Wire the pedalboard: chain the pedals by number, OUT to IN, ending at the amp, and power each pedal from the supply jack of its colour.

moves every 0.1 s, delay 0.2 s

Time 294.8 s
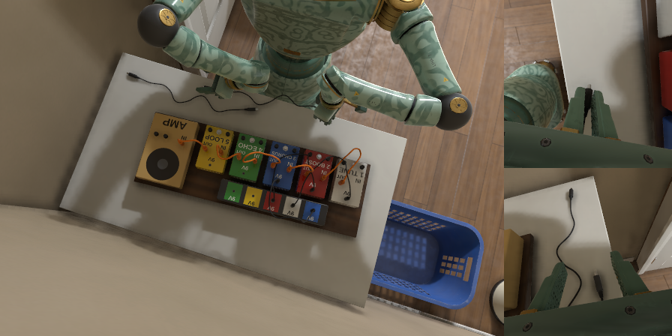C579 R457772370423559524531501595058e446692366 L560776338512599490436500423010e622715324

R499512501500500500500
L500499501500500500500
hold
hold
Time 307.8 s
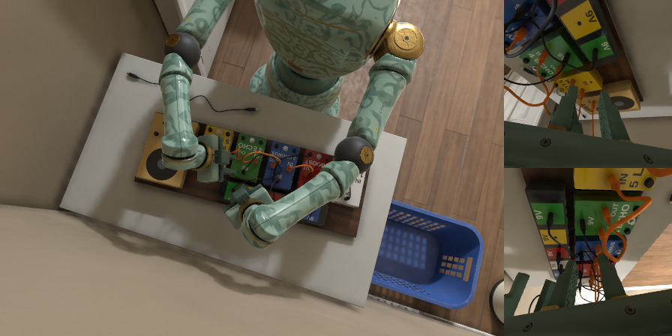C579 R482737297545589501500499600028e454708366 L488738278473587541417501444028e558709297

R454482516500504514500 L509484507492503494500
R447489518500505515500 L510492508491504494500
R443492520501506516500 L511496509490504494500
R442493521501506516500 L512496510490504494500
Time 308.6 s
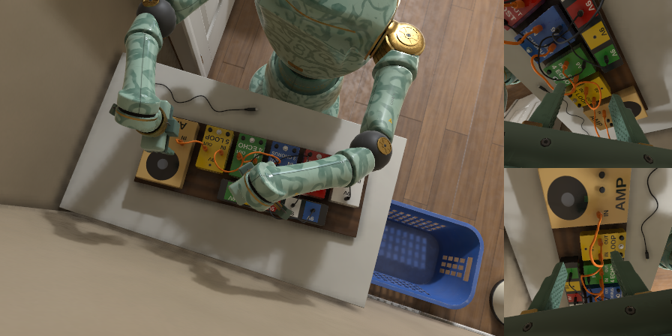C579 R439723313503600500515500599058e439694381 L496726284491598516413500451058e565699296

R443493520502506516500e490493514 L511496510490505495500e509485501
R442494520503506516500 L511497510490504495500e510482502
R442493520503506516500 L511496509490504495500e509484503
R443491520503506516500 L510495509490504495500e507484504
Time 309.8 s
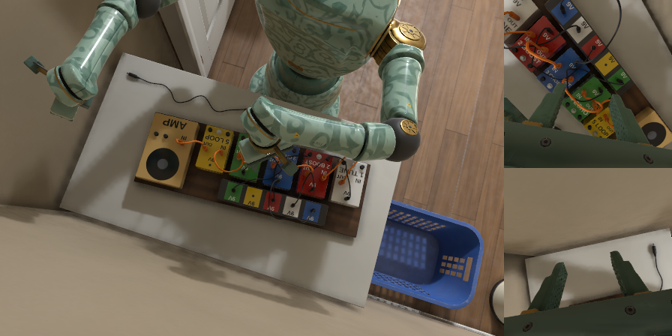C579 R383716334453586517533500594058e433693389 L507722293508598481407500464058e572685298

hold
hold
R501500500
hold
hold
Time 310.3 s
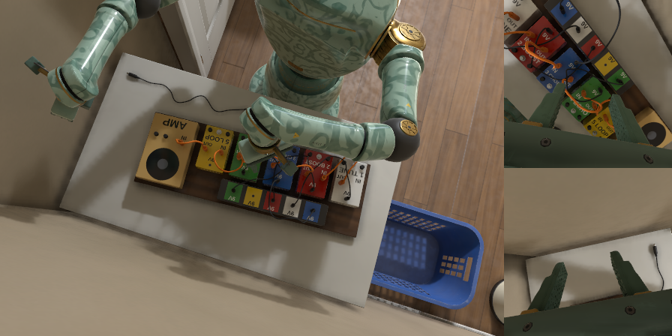C579 R383716334453586517533500594058e433693389 L507722293508598481407500464058e572685298

B499501499
B495506491
B487514477
B478524462
B472533450
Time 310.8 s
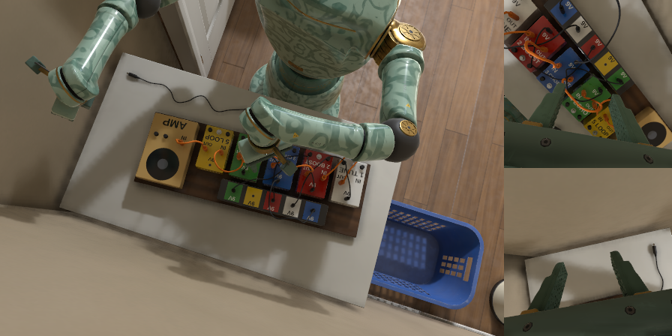C579 R383717337453587518535500594058e435693393 L506723293507598481406500466058e572685299

B469539442
B469537445
B472532452
B478524462
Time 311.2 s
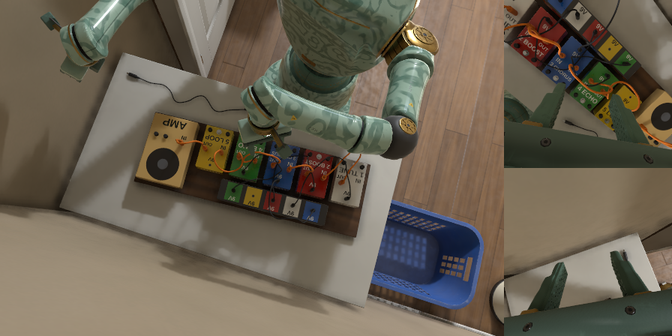C579 R392716367456586525549500587058e452693415 L506722305504598480402500480058e572685300

B487514476
hold
hold
hold
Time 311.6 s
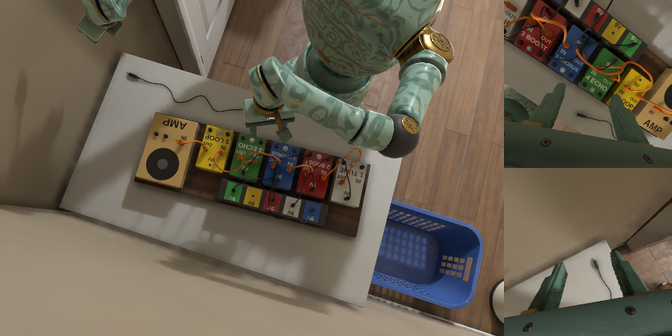C579 R400716386459586529557500582058e461693425 L507722312502598479400500490058e571685300

hold
hold
R501499500
hold
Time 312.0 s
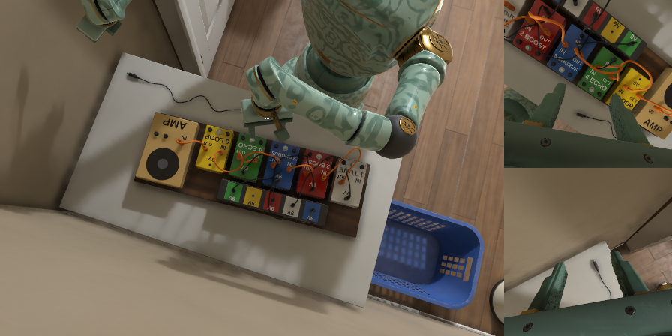C579 R399716385459586529557500582058e461693425 L507722312502598479401500490058e571685300

hold
hold
R500525500503500505500
R499552498507500511500
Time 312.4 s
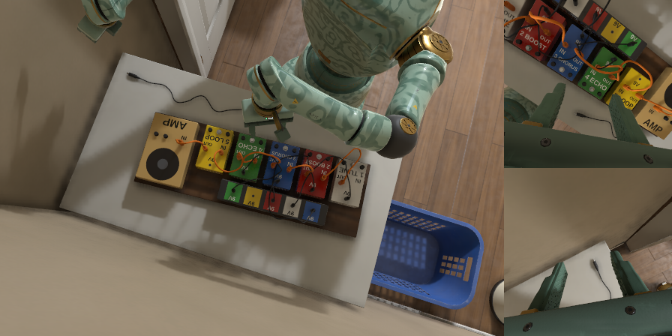C579 R399716385459586529557500582058e461693425 L507722312502598479401500490058e571685300

R498564498508500513500
R499561498508500512500
R500560499508500512500
R500559498507500512500
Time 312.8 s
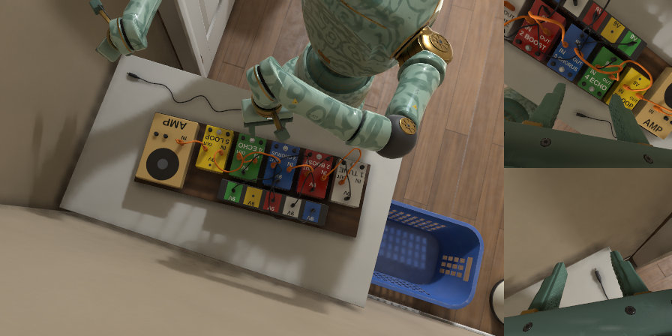C579 R398741384445574538557500582058e456708430 L506722312502598479401500490058e571685300

R500558498506500510500
R500555498505500508500
R500550499503500505500
R501544500502500503500e506521489
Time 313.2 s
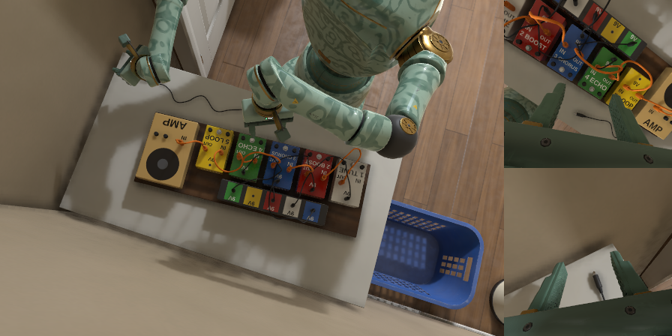C579 R398767383434560546557500582058e457722426 L506722312502598479401500490058e571685300

R501527500
hold
hold
hold
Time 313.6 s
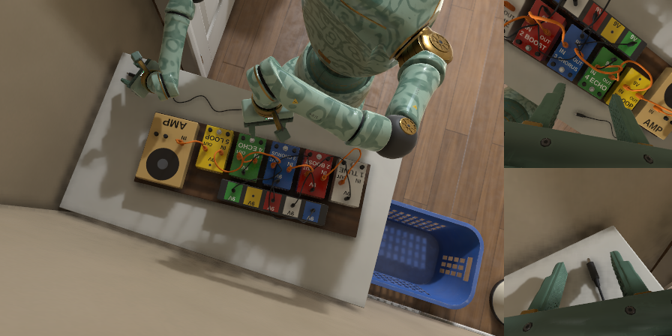C579 R398780383432557547557500582058e458728423 L506722312502598479401500490058e571685300

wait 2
R500499500
hold
R500500500
hold
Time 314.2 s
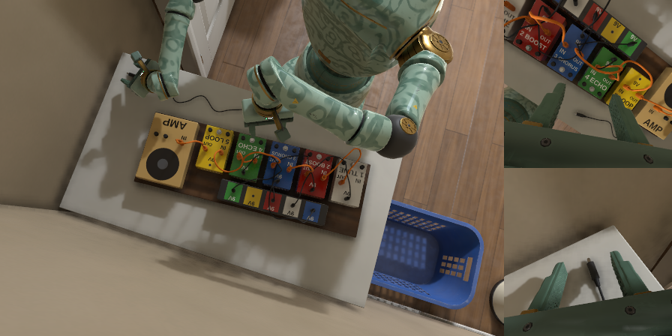C579 R398779383433557547557500582058e458728423 L506722312502598479401500490058e571685300

R500499501
hold
R500500501500500500468
R501503501
R501504502
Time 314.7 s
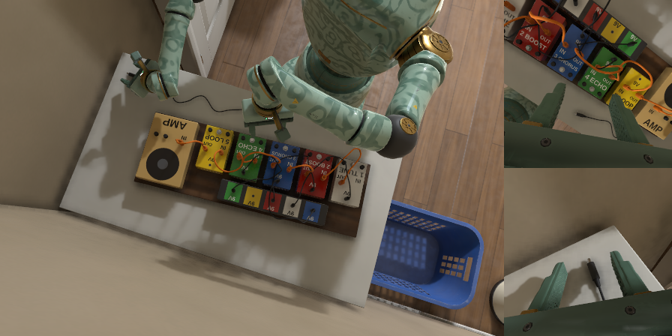C579 R397780383433557547557500582047e458728423 L506722312502598479401500490058e571685300

R501504503
R501504503
R501505501
R501505500
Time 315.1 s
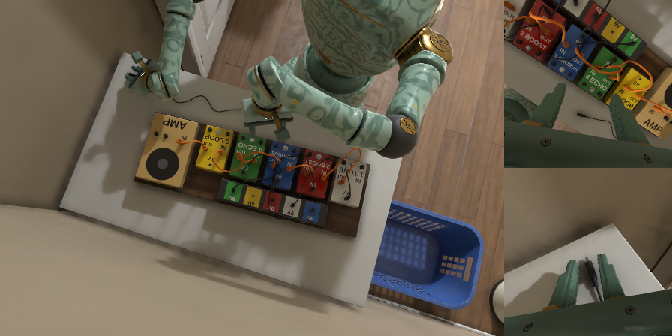C579 R398782384433557547557500582026e458729424 L506722312502598479401500490058e571685300

R501505500
R500505501
R500505501
R501505500
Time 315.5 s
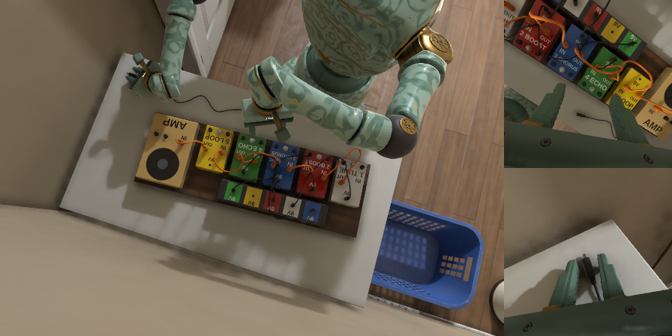C579 R398784384433557547557500582026e459731423 L506722312502598479401500490058e571685300

R501506500
R501499500
hold
hold
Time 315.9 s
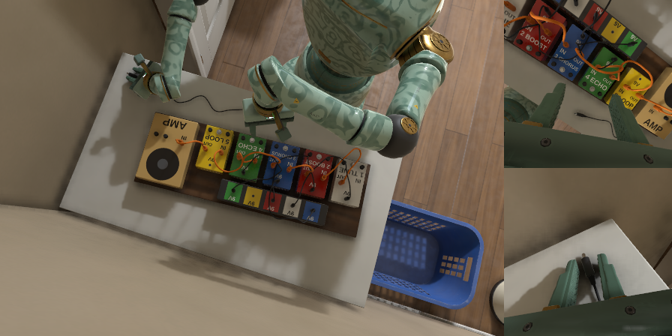C579 R398785384432557547557500582026e459731423 L507722312502598479401500490058e571685300

hold
hold
hold
R500500500500500500474
hold
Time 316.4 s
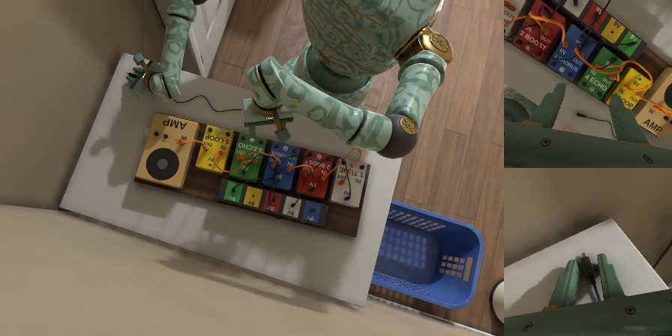C579 R398785384433557547557500582026e459731423 L506722312502598479401500490058e571685300

hold
hold
R501484497501499502500 L499499502500499500500
R503458490503496506500 L498499504501497500500
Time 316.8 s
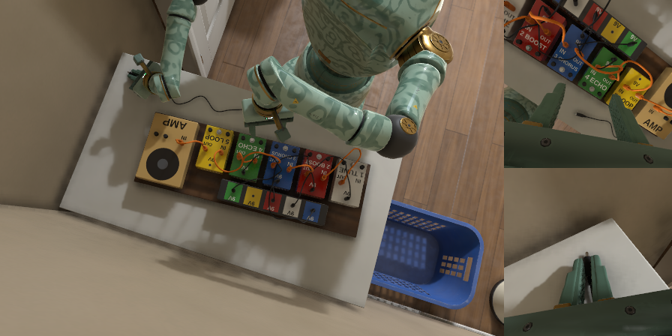C579 R398785384433557547557500582010e459731423 L507722312502598479401500490058e571685300

R504438487504494508500 L496499507503495501500
R505431490504494507500 L493499510504492501500
R505432494504495506500e497467505 L490500513505490501500
R505432497503496505500e498465505 L487500515505489502500
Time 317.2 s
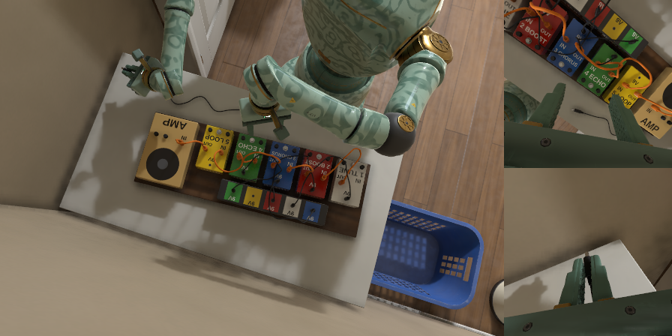C579 R399761379424548544550501587010e457722425 L504722315503599483402500482058e569684302

R507431498502497505500 L487500515506488502500
R507431498502497505500 L488500515506488502500
R506431498503496505500 L488499516506488502500
R506431498503496505500 L488499516505488503500
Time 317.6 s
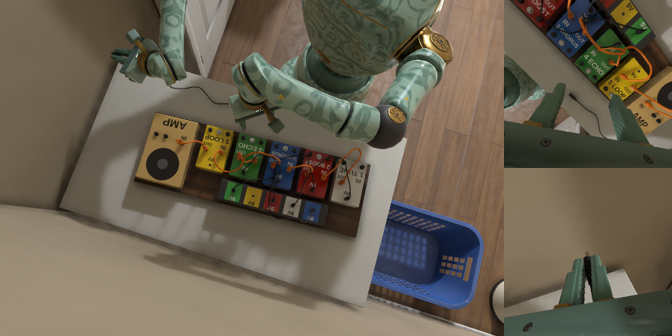C579 R402731377418541541545501589010e457707427 L499722321503600493406500465058e564683306

R506431498502496505500e510460501 L487500516505488503500
R506432498502496504500 L487500516505488503500
R507431498502496505500 L488500516505488504500
R507432498501496505500 L487500515505488504500
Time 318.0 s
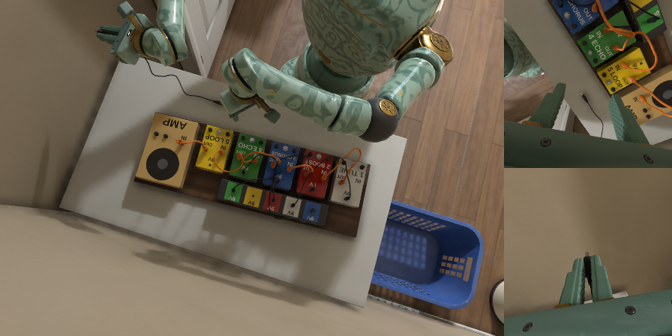C579 R404701376414534537539500592010e461691427 L493722328500600501415500448058e560683310

R505447499501497504500 L490499511504491503500
R503475500 L496499506502496502500
hold
hold
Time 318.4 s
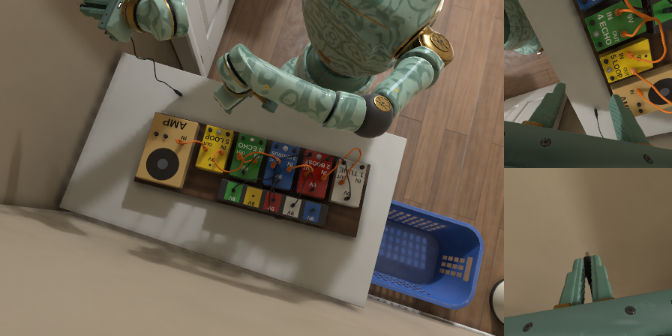C579 R406680376411530534535500594010e465684426 L489723333496600506422500437058e559683311

R500500500
hold
hold
hold
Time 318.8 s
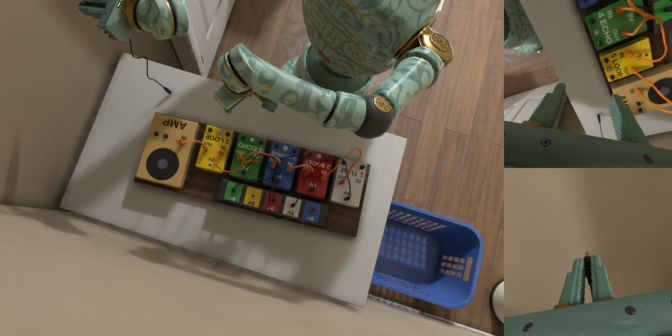C579 R406680375411529534535500594010e465684426 L489723333495600506422500437058e559683311

hold
R501500501 L501500500
hold
hold
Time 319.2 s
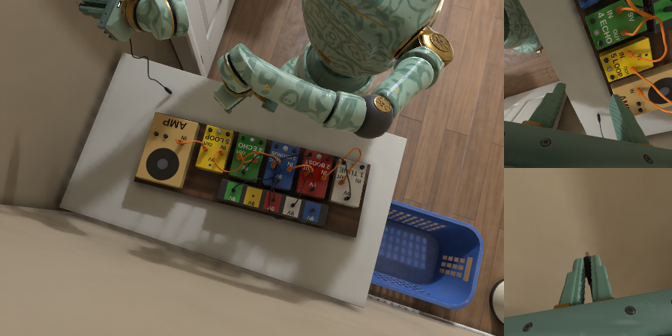C579 R406680375411530534535500594010e465684426 L489723333495600506422500437058e559684311

hold
R506483498500498502500 L493505509503493502500
R513467495501495503500 L486512517505486505500
R518465493501494502500 L482517522505483506500
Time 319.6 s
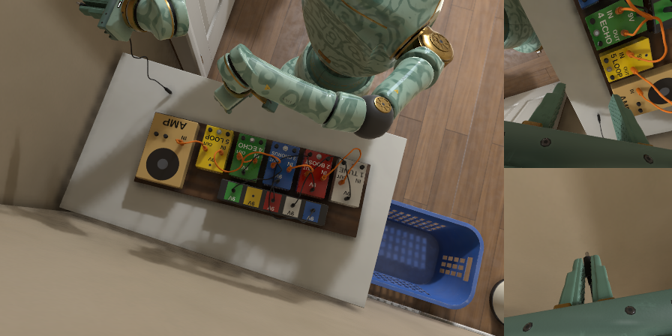C579 R407678375410528533534500594010e465683426 L487724334494600507425500434058e558684311

R519472493501495502500 L480521523506482507500
R519483493500495502500 L478527524506482508500
R520494491500494501500 L476532524506482509500
R519502492500495501500e504491505 L474535523505484510500
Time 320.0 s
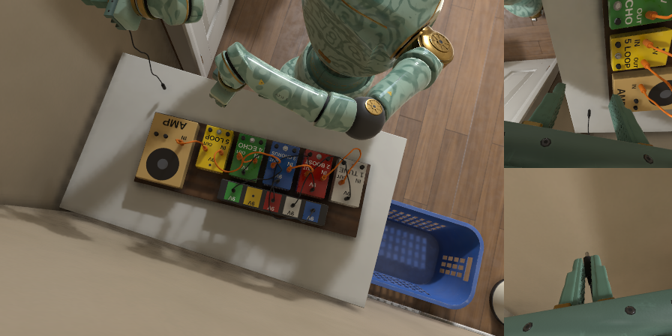C579 R414666371407526525526500597010e468678425 L479733344481597512445500417058e555689311

R517509494500496500500e505488507 L473536521504486510500
R513513496500497499500e504490507 L473536518504489510500
R508516497500498499500e504491506 L473535516504493510500
R504516498 L474533512503496509500
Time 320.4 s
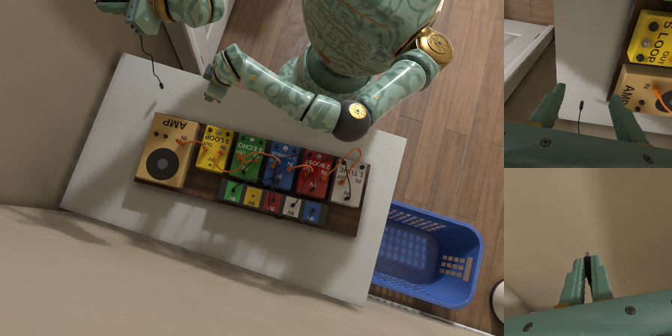C579 R421669368405525519520500598010e470674428 L467749353465593513464500407058e550698313

R502514499 L475530509503498508500
R501512500 L477528508502499507500
R501508501 L480525506502500507500
R501504501 L488516504
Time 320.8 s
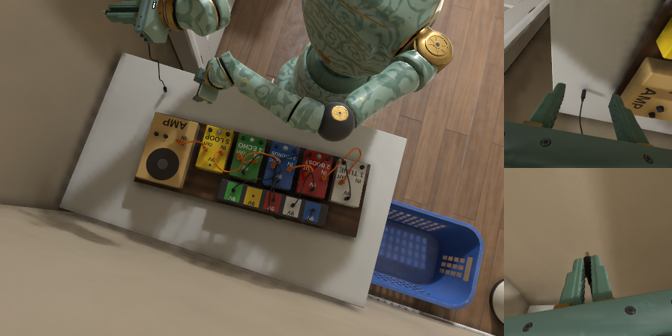C579 R422676367405525518519500598010e470673429 L456763358455588516467500405058e545709316

hold
hold
hold
hold
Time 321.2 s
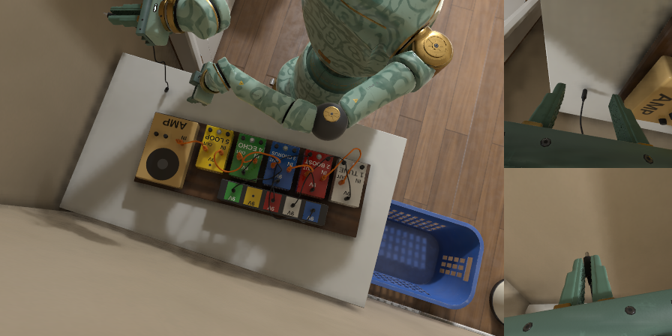C579 R422677367405525518519500598010e470673429 L453767359452586517467500406058e544713318

L486510504501500509500
L471519508503499518500
L466523510504500521500
L469520509503500520500
L482512507502500513500
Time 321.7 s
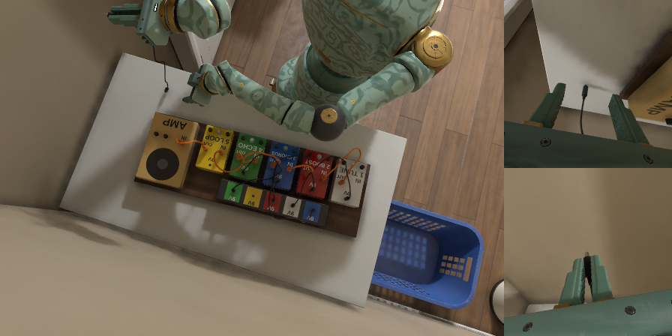C579 R422677367405525518519500598010e470673429 L445773362438576519468498405058e543723320

L494503503
hold
R501499501
L499501501
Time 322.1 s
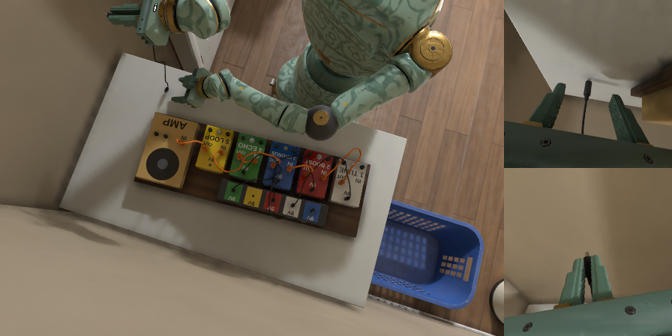C579 R422677367405525518519500598010e470673429 L439777364428566522468496405058e542728321

L490507503
L481513506500500500482
L484511506
L492506503500500500460
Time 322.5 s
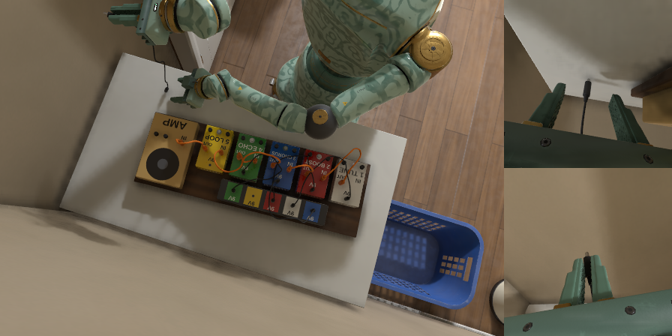C579 R423677367405525518519500598010e470673429 L435780365428566522468496405056e540731327

hold
hold
L500500500
R503500500500499498500 L502497500
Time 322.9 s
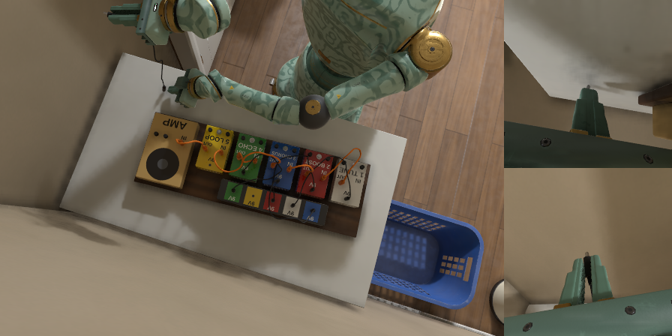C579 R422677368405525518519500598010e470673429 L432782366428566522468496406000e538732330

R519504501498497489500 L514483497499503499500e506485481
R537509501497494480500 L526467492499506497500
R547510501498493475500 L532460490499507495500
R547511501498493474500 L533460491498507495500
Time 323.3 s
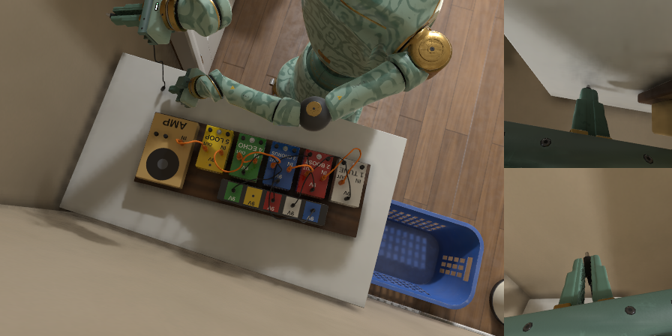C579 R427679367408536514516500599010e472670431 L436778365429567523465495406000e541727323

R545512502499493473500 L532461491498507495500
R543514502499494473500 L533460490499508495500
R540516501499497476500 L535460489498511495500
R535520500500500478500 L538461487498513494500
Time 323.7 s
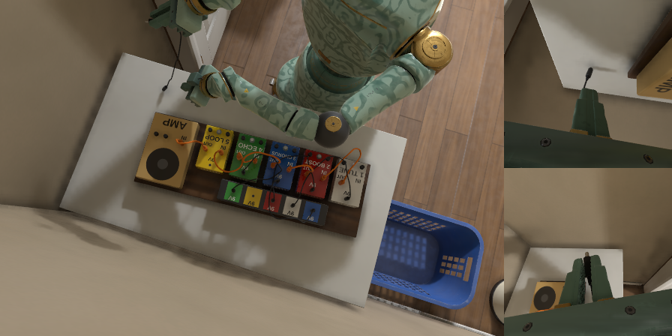C579 R447684367427569503505500600010e476663435 L449760360436572528456496411000e549715310

R528526500500504480500 L541462486497515493500e524477481
R522531500499507482500 L544463485497517493500e524478483
R518534500499509484500 L546464484496519494500e523481485
R516534500499511486500 L547464483495521494500e524482487
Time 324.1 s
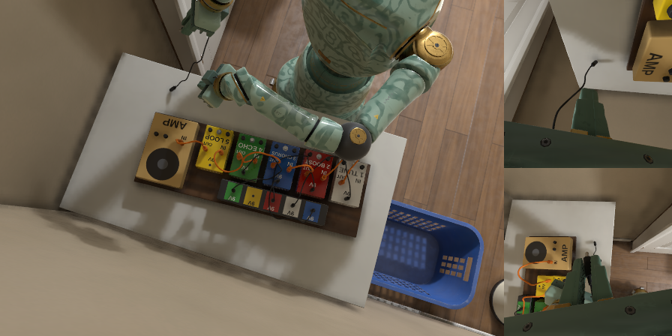C579 R461694367452588503507500600010e476663435 L466744353449578536439497421000e560706301

R516535500498511486500 L547464482495521494500e520481491
R516534501497511486500 L547464483495521494500e520481493
R515534501496511486500 L548464483494521494500e521478495
R514532500496511487500 L545466483494520495500
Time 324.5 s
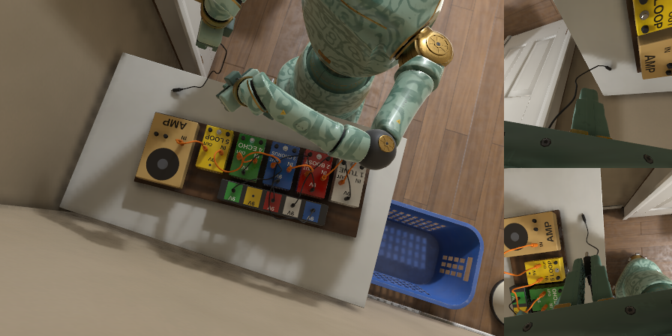C579 R468710366473596506523500597010e472668434 L486729345467584543418498442000e570698296

R509519500498506492500 L528479490497513497500
L510492497499505498500
R501500500
hold
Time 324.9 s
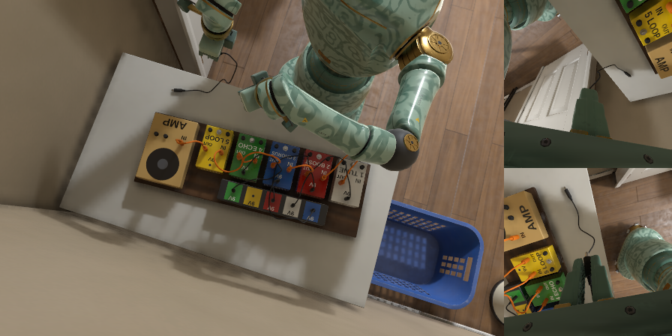C579 R473721366488599504535500594010e468673435 L500718339481588543408499462000e575692295

hold
R487481501503499512500 L497500503499495500540
R474462501507497523500 L494500506499490499540
R473452501509497527500 L494499508499487499540
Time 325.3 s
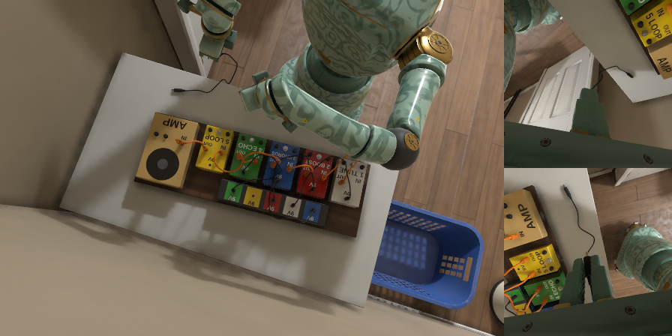C579 R472720366486599505534500594010e470671434 L500717339482589543408500461000e575692295

R475449501509497528500 L493499508498486499518
R478444501508497529500 L492499508498485499500
R482439501507498529500 L491500509498484499500
R483438501507499528500 L491502510498483499500
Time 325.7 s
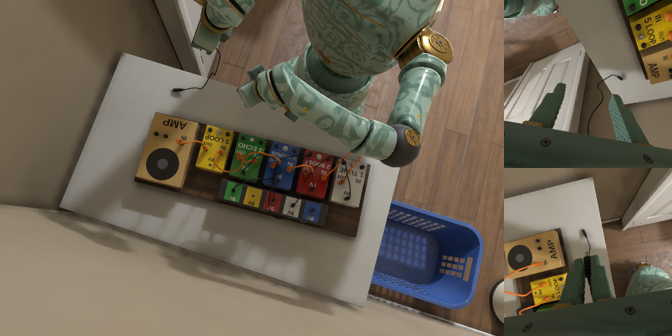C579 R461699367449585516530500595010e483660429 L497717342476590536417500444058e574688297

R483442500507499526500 L491506510498482498500
R480450500506499522500 L489513511498481498500
R477459500505499519500 L488521511498481498500
R475470500504499515500 L487530511499481499500
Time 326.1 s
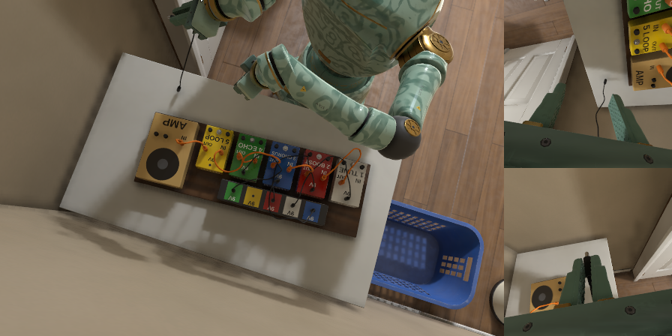C579 R453674367421557523528500596010e492655426 L493720347470592526435500424058e571683301

R474481500503500511500 L485537512499481499500
R475495500501500507500 L483543511500482500500e482503511
R477508501500501504500 L480546511501485501500
R482516501 L478545510501489503500
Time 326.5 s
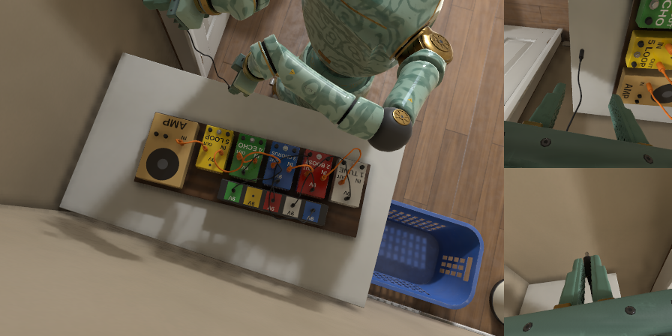C579 R442663367412540525528500596010e487658424 L486734352466593515460500408058e565684306

R487521500 L476543509501491505500
R493522500 L475538508501494506500
R497521501 L475534507501498507500
R499518501 L475531506502500508500
